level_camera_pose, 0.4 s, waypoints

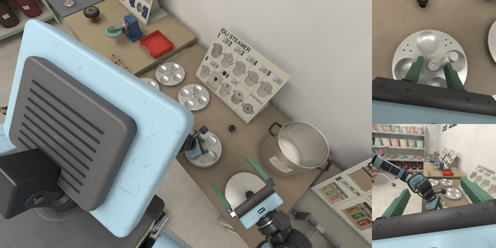R 139 501 83, -55 7 83, 79 -28 54, 110. L 99 796 259, 56 82 15, 27 -1 -96, 46. Base. Camera 852, 2 91 42, 100 -2 0
R535625271445507583579472554110 L525699315556582515527499404046 B500500500

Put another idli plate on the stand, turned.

L509690319554582519535499406052
